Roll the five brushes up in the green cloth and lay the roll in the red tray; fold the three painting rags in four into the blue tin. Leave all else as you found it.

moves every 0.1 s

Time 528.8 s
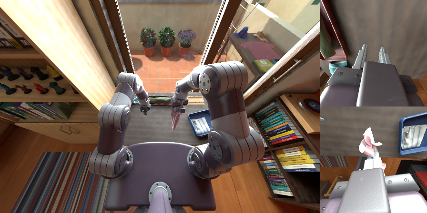C557 R531660348499600500597501523005e540550304 L471708369500600500475500403034e466588339 E500557

R522491500
R522492500
R522493500
R523495499
R523496499
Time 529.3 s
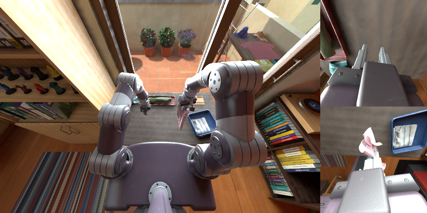C557 R543657349499600500597501523005e546548302 L471708369500600500475500403034e466588339 E500557

R524498499
R524498499
R524499498
R524498498500499499500
R524498499
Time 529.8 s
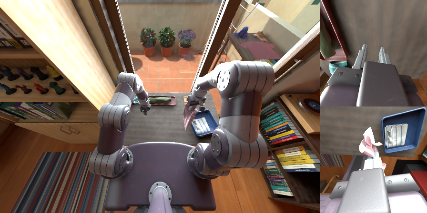C557 R556656348500600499597500524005e551548302 L471708369500600500475500403034e466588339 E500557

R524498499
R524499499
R524499498
R524499498
R524498499
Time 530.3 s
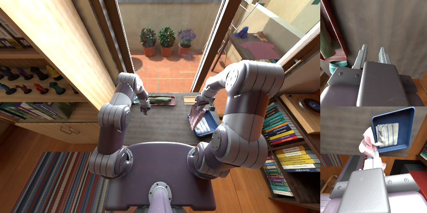C557 R569656348500600499597500524005e557548302 L471708369500600500475500403034e466588339 E500557

R524498499501499500500
R523498499
R523499499
R523499499
R521499501
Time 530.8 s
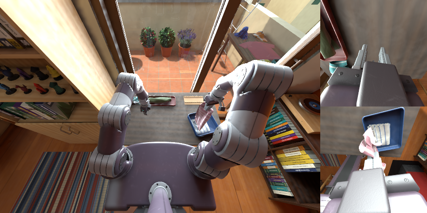C557 R581655349499600500597501525005e563549302 L471708369500600500475500403034e466588339 E500557

R519499502
R518500503
R518500503
R518500503
R517499504
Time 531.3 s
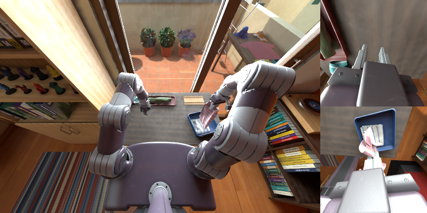C557 R591656351500600500597500525005e568551305 L471708369500600500475500403034e466588339 E500557

R517500504
R517500503
R517500503
R517499504
R517500503
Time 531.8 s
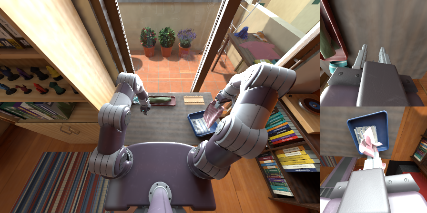C557 R601656353500600500597500525005e573554307 L471708369500600500475500403034e466588339 E500557

R517500503
R516499503
R514499503
R509499502
R504499500
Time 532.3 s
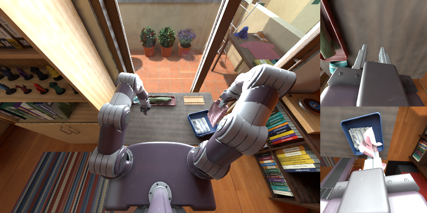C557 R608657355500600500597500525005e577557309 L471708369500600500475500403034e466588339 E500557

R501499499
hold
hold
hold
hold
